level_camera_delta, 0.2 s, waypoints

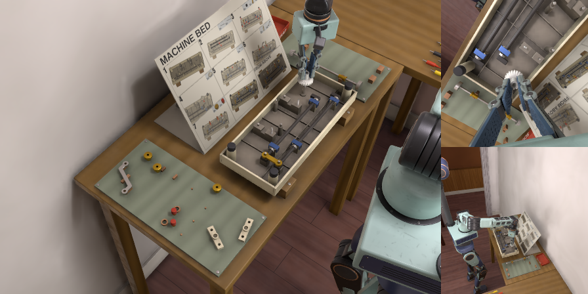R 223 968 996, 0 100 0, -97 0 -26, 14. Base. Camera 1093, -1 79 61, 100 1 0

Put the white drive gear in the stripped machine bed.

R500503500500500500487 B500500500
